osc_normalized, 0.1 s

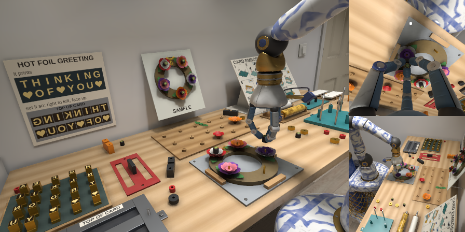R 328 -5 87, -1 0 -100, 2 100 0, 12, tips 0 -12 146, 12 7 146, -13 8 146. Base. Camera 6 460 344, 83 -45 -32, -50 -86 -9

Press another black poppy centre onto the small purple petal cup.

[-0.005, -0.005, -0.016, 0.000, 0.000, 0.000, 1.00, 0.000, 0.007, -0.003, -0.012, -0.008, -0.012, 0.012, -0.010, -0.009, 0.000, 0.000, 0.000]
